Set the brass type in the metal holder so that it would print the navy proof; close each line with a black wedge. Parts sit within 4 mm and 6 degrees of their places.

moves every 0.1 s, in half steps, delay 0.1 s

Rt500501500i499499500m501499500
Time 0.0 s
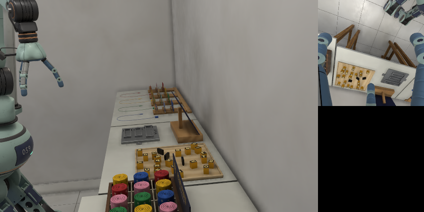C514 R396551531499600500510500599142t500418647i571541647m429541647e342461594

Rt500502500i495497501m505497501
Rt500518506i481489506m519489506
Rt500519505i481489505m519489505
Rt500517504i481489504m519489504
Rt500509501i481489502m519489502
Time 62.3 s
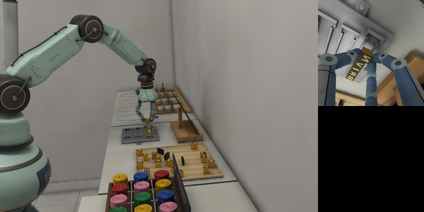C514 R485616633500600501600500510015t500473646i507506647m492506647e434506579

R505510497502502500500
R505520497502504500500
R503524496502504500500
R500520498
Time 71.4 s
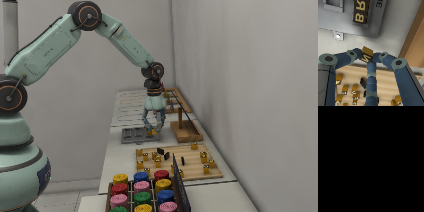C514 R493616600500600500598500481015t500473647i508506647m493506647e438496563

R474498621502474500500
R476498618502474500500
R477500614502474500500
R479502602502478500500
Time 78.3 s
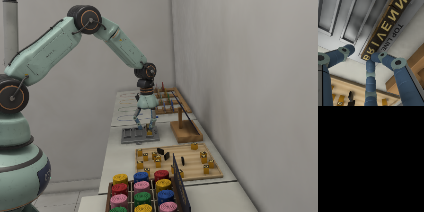C514 R485618601501600500600499506023t500458647i508504647m493504647e435494563

R496500369498502502500
R495500371498502502500
R495500375
R495500375500502500500
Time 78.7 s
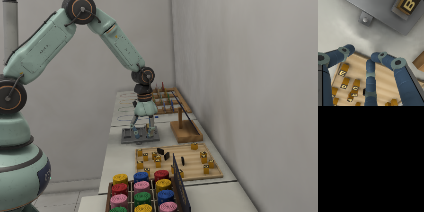C514 R484618576500600500600500505023t500458647i508504647m493504647e435487549

R495502373
R495500373498504500500
R497502374
R496504380
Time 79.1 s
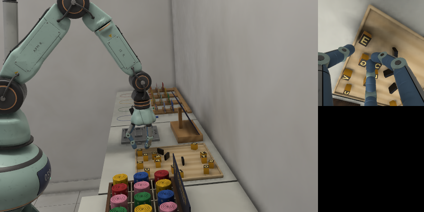C514 R483618545500600501600500502023t500458647i508504647m493504647e434483536

R496506406
R498508441
R500508474
R501504492
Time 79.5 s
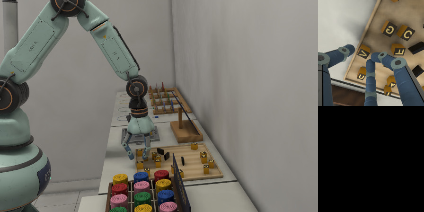C514 R482620531500600501600500503023t500458647i508504647m493504647e435484530

R500502498500502500500
R500500500
hold
R500504502
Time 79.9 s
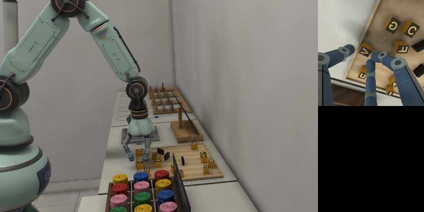C514 R482620531500600500600500502023t500458647i508504647m493504647e435484529

R500512502500502500500
R502518500
R502520500
R500518500
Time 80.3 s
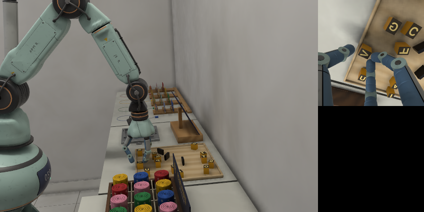C514 R482623531500600500600500501023t500458647i508504647m493504647e437486530

R498512500
R500506500
hold
R500502500
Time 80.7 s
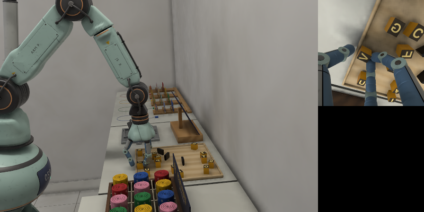C514 R482625531500600500600500501023t500458647i508504647m493504647e438487530

hold
hold
Rt500515500
hold
Rt500512499
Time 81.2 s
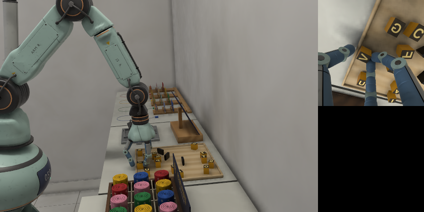C514 R482625531500600500600500501018t500466647i508504647m493504647e438487530

Rt500508499
Rt500510497i498498499
Rt500513496
Rt500514494i497495498m501496499
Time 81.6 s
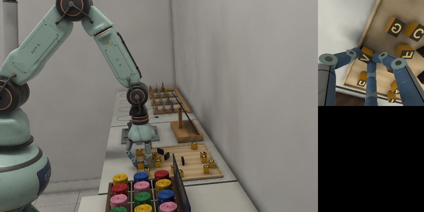C514 R482625531500600500600500501015t500472647i507506647m493506647e438487530

Rt500514494i497493497m501494499
Rt500514494i497490496m501491498
Ri497487495m502489497
hold
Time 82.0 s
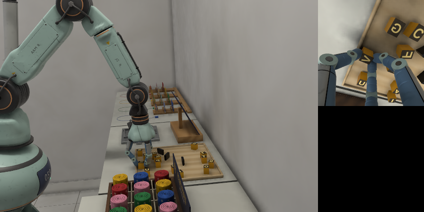C514 R482625531500600500600500501015t500474646i507507647m492506648e438487530

hold
R500488500
R500474502
R499460508500492500500
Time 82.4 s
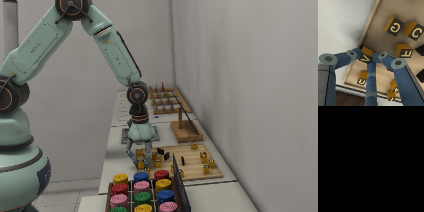C514 R482623531500600500600500501014t500473647i507505647m493505647e437485530

R497452518500480500500
R493466539498454500500
R490486561498430500500
R489498575500416500500
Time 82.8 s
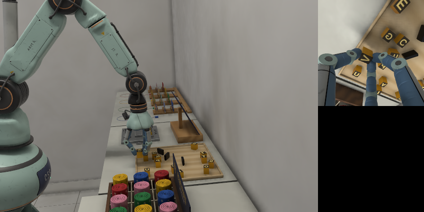C514 R481616539501600500594500533014t500473647i507505647m493505647e431481533

R488500581500410502500
R486500581500408500500
R486500583500406500500
R488500583500406500500
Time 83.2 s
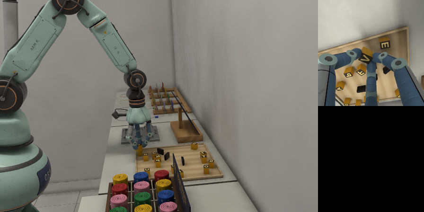C514 R478616559500600499544500590014t500473647i507505647m493505647e431481541

R488500583500406500500
R486500581500406500500
R486498581502406500500
R486498581502408500500
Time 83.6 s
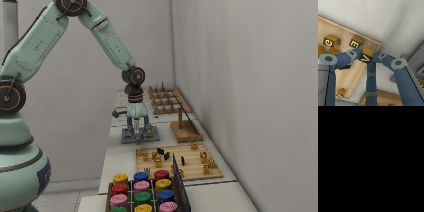C514 R475616574500600500484500599014t500473647i507505647m493505647e430483549

R488500583500406500500
R488500583500406500500
R488500581500408500500
R486500581500408500500
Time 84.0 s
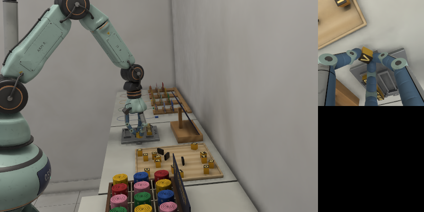C514 R473616592500600500424500565014t500473647i507505647m493505647e429486558

R486500581502408500500
R487500577502412500500
R488500569500420500500
R492502547500444500500
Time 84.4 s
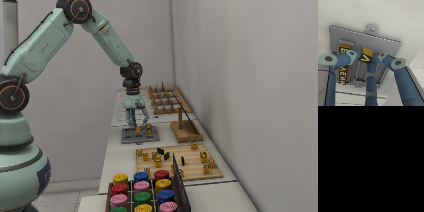C514 R470616609500600500400500506014t500473647i507505647m493505647e428489567

R495502528502468500500
R498500510502486498500
R500500502
hold
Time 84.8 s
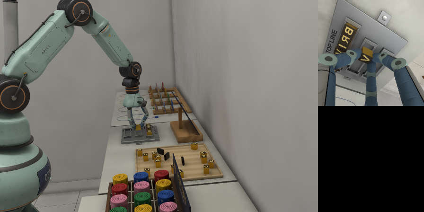C514 R469616612500600500400500490014t500473647i507505647m493505647e428490568

hold
R498502500502500502500
R496506501504500503500
R496512501
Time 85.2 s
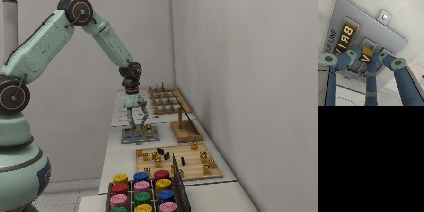C514 R469617613499600502400499490014t500473647i507505647m493505647e428491568

R498516500
R500518500
R502518500
R502518500
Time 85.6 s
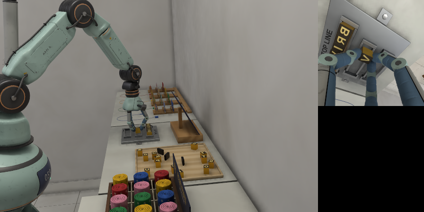C514 R469621613499600502400499490014t500473647i507505647m493505647e429493569

R500516500
R500512500
R500510498
hold
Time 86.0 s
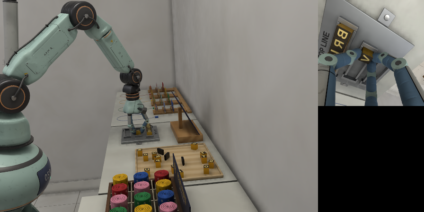C514 R469623613499600502400499490014t500473647i507505647m493505647e430494570

R499504496t500501500i500498500m500498499
Rt500502500i499497500
Rt500504499i499496499m501497498
R500504498t500508498i500496500m502497498
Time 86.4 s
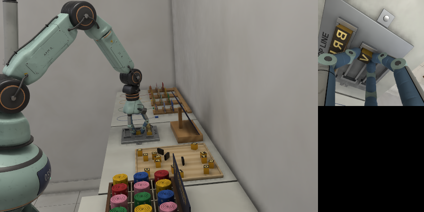C514 R469623612499600502400499490015t500470648i506505647m492504647e430494570

Rt500511497i501495500m504496498
Rt500496499i503494500m505496498
Rt500487499i504494500m506496498
Rt500485498i505493500m507496497
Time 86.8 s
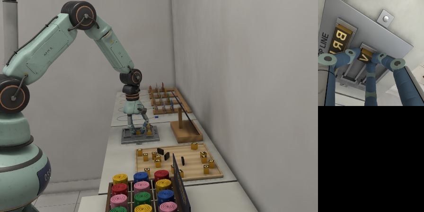C514 R469623612499600502400499490017t500466647i507503646m493503646e430494570

Rt500484498i505496500
Rt500497500i504498501m503500499
Rt500504502i503500502m500501500
Rt500510503i502503502m499502500
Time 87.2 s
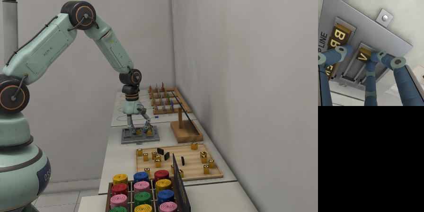C514 R468623612499600502400499490023t500457647i508502646m495503646e430494570

Rt500508502i500505502m499501500
Ri500506502
hold
Ri500505502
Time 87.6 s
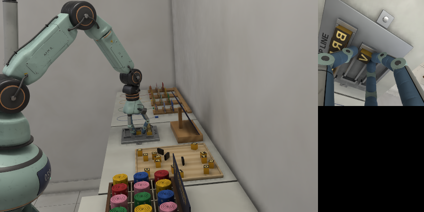C514 R469623612499600502400499490019t500465648i506505647m492505647e431494570

Rm500499500
Ri501504502
Rt500496499i502503502
Rt500495498i502502502
Ri503501502
Rt500497499
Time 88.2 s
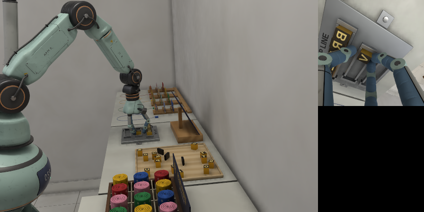C514 R469623612499600502400499490022t500460647i506505647m492505647e430494570

Ri504500501
Ri505500501
hold
Rm501499499
Ri504500501m502499499
hold
Ri503499502m501499500
Ri502499502
hold
Ri501499502
R498504500i501500502
R496502501m501500500
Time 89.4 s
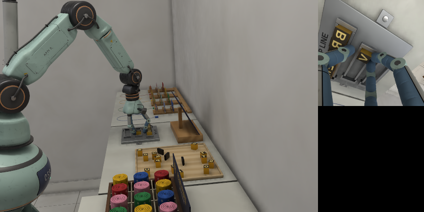C514 R468623612499600502400499490022t500459647i506503647m492504647e430494570

R496494501i502501501
R498484498i502503501
R508476487500506500500i500502499m500500499
R521474471500516500500i499501499
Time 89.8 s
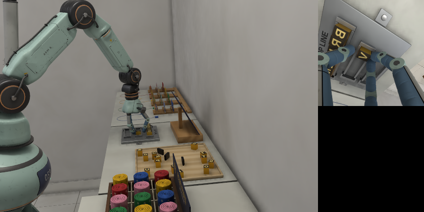C514 R468621612499600502400499491023t500459647i508504648m493504647e429492568

R542484442500532500500i499500499
R561496415500546500500
R571500400500556500500
R576500395498560500500
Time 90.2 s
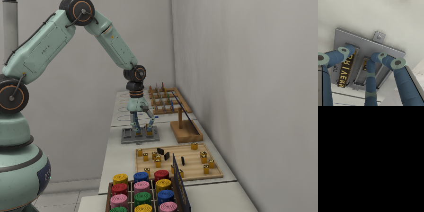C514 R478618598500600502402499518023t500459647i508505647m492504646e433490559

R576500395498558500500
R574500397498558500500
R576500395498558500500
R574500397498556500500
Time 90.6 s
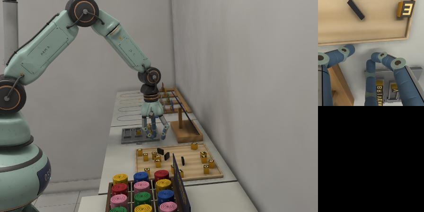C514 R495618575500600502419499558023t500459647i508505647m492504646e440493549

R576500395498558500500
R576500395500560500500
R574502395500558500500
R574500397498558500500
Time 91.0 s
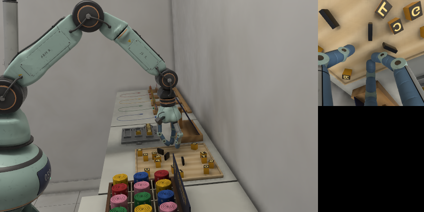C514 R513618549500600501456499590023t500459647i508505647m492504646e448499538

R576500397498558500500
R576502395498558500500
R571504402500554500500
R564504411500550500500
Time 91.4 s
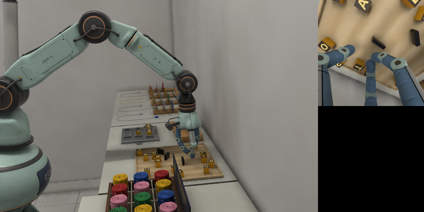C514 R528618530500600500493500600023t500459647i508505647m492504646e456510527

R545506439498534500500
R524508466498520500500
R510506488
hold
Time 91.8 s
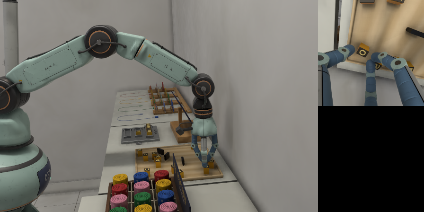C514 R536620518499600500516500599023t500459647i508505647m492504646e459517523

hold
hold
R500508500
R502516500500498500500
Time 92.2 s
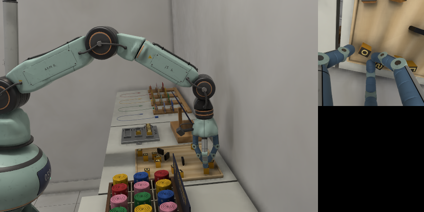C514 R536620518500600500516500599023t500459647i508505647m492504646e459517523

R502520500
R500520500
R500516500
R500510500
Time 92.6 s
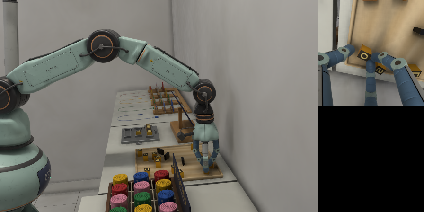C514 R536625518500600500515500599023t500459647i508505647m492504646e460520523

hold
R500502500
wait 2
Rt500510500
Rt500515500
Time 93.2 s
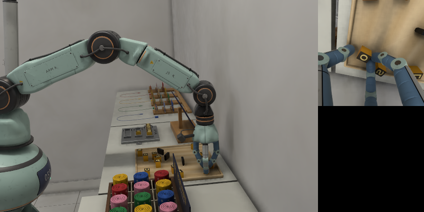C514 R536625518500600500515500599023t500459647i508505647m492504646e460520523

hold
hold
Rt500509499i499498499m501499500
Rt500511497i498496498m502498500
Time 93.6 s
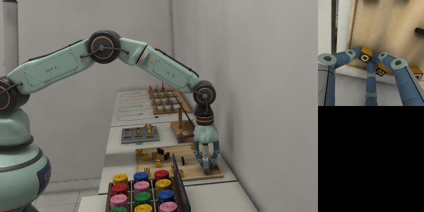C514 R536625518500600500515500599016t500471647i508506647m492505647e460520523

Rt500513496i497495497m502496500
Rt500514495i497493496m503494499
Rt500514494i496491496m503492498
Rt500515494i496489496m503491497
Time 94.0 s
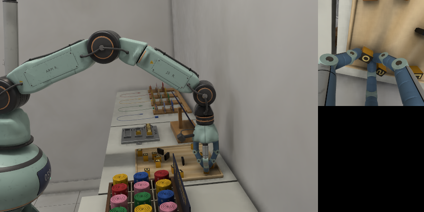C514 R536625518500600500515500599015t500473647i508506647m493506648e460520523

hold
hold
R500488502
R497474504
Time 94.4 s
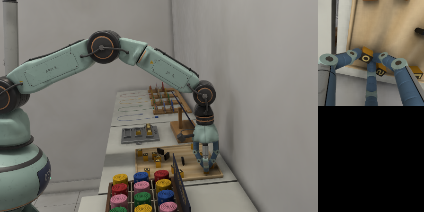C514 R536624518500600500515500599014t500473647i508506647m493506648e460520523

R492460511500504500500
R484452526500510500500
R464466559500522500500
R447486588500532500500
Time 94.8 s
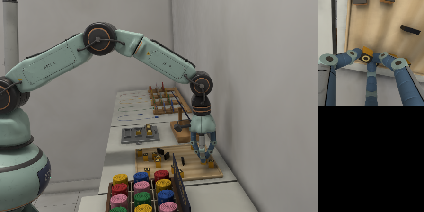C514 R532616525500600500524500597014t500473647i508506647m493506648e456510526

R436496605500538500500
R431498610500542500500
R428500612502542500500
R430500612502542502500
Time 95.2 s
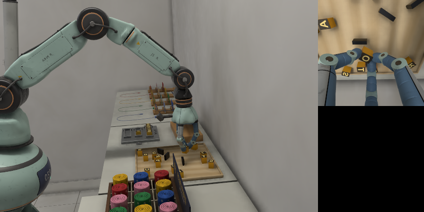C514 R518616548501600500551500586014t500473647i508506647m493506648e449500538

R430498612502544502500
R431500610500542500500
R430500612500542500500
R430498612502542502500
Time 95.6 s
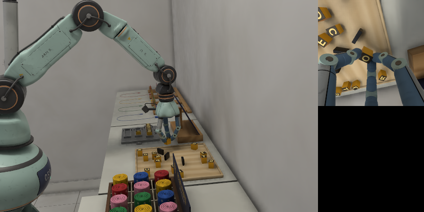C514 R503616572501600499575500566014t500473647i508506647m493506648e442494549

R430500612502544502500
R430500612502544500500
R430500614502542500500
R431498610502542502500
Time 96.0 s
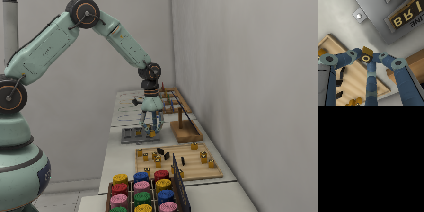C514 R488616596501600499592500539014t500473647i508506647m493506648e435493561

R433500608500542502500
R441500598500538500500
R458502566502526500500
R478502537502514500500
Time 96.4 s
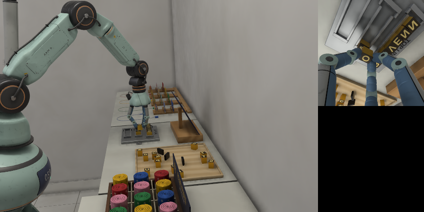C514 R475616616501600499599500513014t500473647i508506647m493506648e430494571

R491502515502506500500
hold
hold
hold
R502508498498502502500
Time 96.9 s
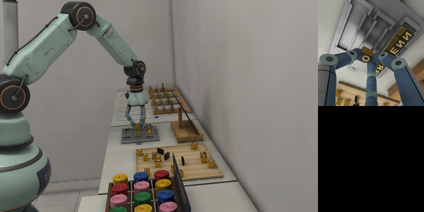C514 R474616618500600499599500511014t500473647i508506647m493506648e430494572

R503516496
R502520498
R502520500
R500518500
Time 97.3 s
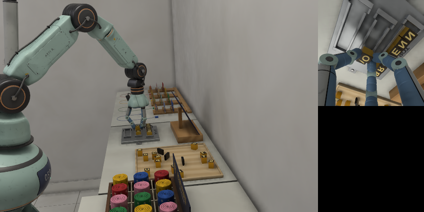C514 R474620618500600498600500510014t500473647i508506647m493506648e431497573

R500516500
R500512498
R500510498
R501506496
